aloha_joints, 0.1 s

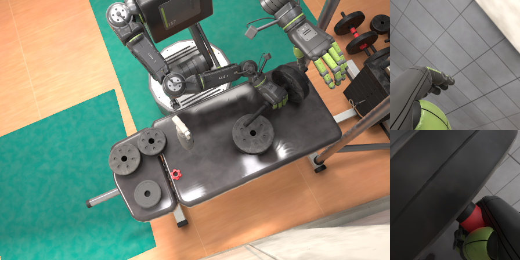R joints 68 -7 -90 72 11 -60 74, 553 200 28, 36 12 -92, 84 39 38, 0, tips 12 60 113, 21 40 68, 5 39 68, -9 33 66, -18 30 63. L joints 122 23 -83 68 54 -76 48, 663 149 512, 53 14 -83, -84 -6 -54, 96, tips 15 12 123, 21 -105 124, 4 -106 125, -12 -104 122, -29 -102 104. Torso joints 215. Base. Camera 892 -251 1268, -32 6 -95, 47 88 -10
[2.129, 0.395, -1.447, 1.180, 0.939, -1.329, 0.834, 1.00, 0.015, 0.012, 0.123, 0.021, -0.105, 0.124, 0.004, -0.106, 0.125, -0.012, -0.104, 0.122, -0.029, -0.102, 0.104, 1.188, -0.123, -1.578, 1.263, 0.197, -1.051, 1.284, 0.00, 0.012, 0.060, 0.113, 0.021, 0.040, 0.068, 0.005, 0.039, 0.068, -0.009, 0.033, 0.066, -0.018, 0.030, 0.063, 0.215, 0.000, 0.000, 0.000]

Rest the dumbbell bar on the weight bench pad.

[2.129, 0.396, -1.447, 1.181, 0.939, -1.330, 0.834, 1.00, 0.015, 0.012, 0.123, 0.021, -0.106, 0.124, 0.004, -0.106, 0.125, -0.013, -0.107, 0.122, -0.029, -0.105, 0.103, 1.183, -0.130, -1.588, 1.261, 0.194, -1.059, 1.281, 0.00, 0.012, 0.087, 0.092, 0.022, 0.040, 0.060, 0.007, 0.039, 0.060, -0.009, 0.033, 0.062, -0.015, 0.032, 0.058, 0.215, 0.000, 0.000, 0.000]
